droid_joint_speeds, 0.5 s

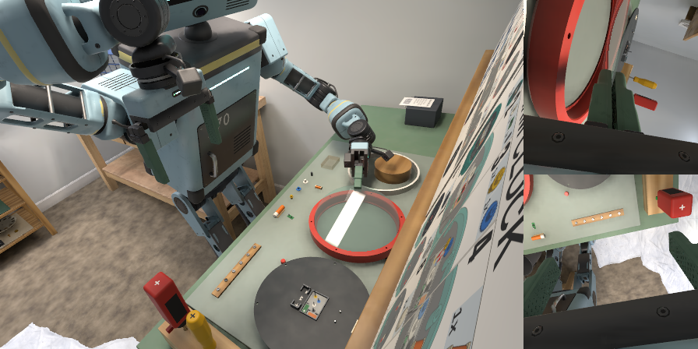R joints 7 125 35 116 -50 92 -140, 343 -334 417, 0 0 -100, 0 -100 0, 110. L joints 38 44 -46 104 107 -32 24, 453 88 76, 31 -91 -28, 9 -27 96, 1. Torso joints 476. Base. Camera 722 -583 651, -56 60 -57, 80 58 -18

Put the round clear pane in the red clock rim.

[0.00, 0.00, 0.00, 0.00, 0.00, 0.00, 0.00, 0.00, 0.05, 0.02, -0.06, 0.02, -0.09, 0.01, 0.11, 0.81, 0.000, 0.000, 0.000, 0.000]
